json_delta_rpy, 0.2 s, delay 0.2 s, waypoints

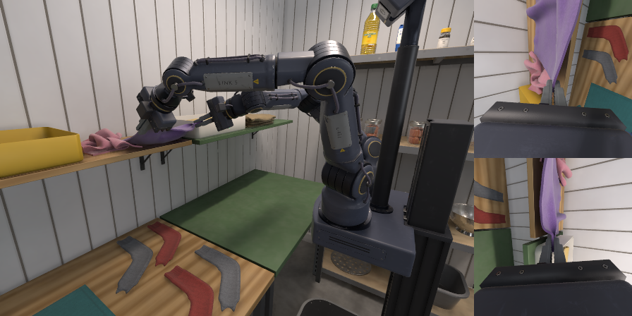R 557 308 487, 89 24 -38, 37 10 92, 4. L 558 533 491, 80 0 -60, -60 0 -80, 3. Base. Camera -37 904 585, 56 -79 -27, -82 -58 1

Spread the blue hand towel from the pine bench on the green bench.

{"right": {"position": {"x": -12.4, "y": -4.3, "z": 40.0}, "rotation": {"roll": -0.2, "pitch": 0.5, "yaw": 2.5}, "grip": 0.03}, "left": {"position": {"x": -12.8, "y": -0.1, "z": 39.7}, "rotation": {"roll": 0.1, "pitch": 6.4, "yaw": 0.0}, "grip": 0.02}, "base": {"forward": 0.4, "left": 0.0, "turn_left": 0.0}}
